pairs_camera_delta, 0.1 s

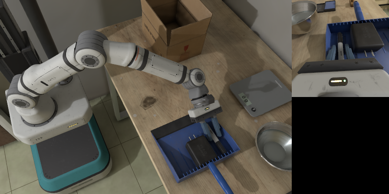R 252 142 915, 36 93 5, -90 36 -23, 30. Camera 868, 0 -54 -84

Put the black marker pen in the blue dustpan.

position x=-1 y=-3 z=-3 rotation rx=+0.0 ry=+0.0 rz=+0.0
